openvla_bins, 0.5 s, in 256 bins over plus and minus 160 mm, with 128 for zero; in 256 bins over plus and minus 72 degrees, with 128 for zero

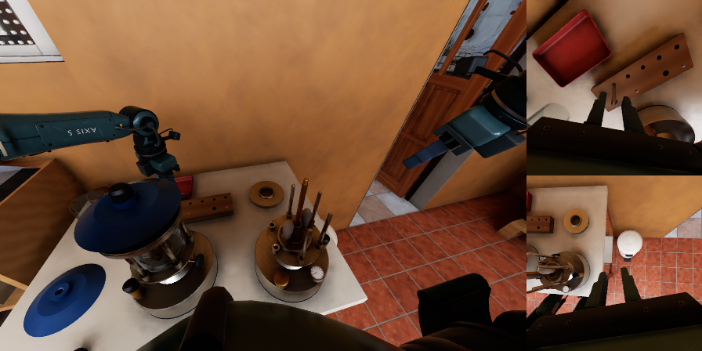R 302 -31 344, -20 45 87, 88 -31 37, 25. L -288 35 539, -1 77 64, 85 34 -40, 28. Base. Camera 488, 0 -77 -64

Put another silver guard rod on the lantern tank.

128 128 128 128 128 128 57 128 128 128 128 128 128 0 128 128 128
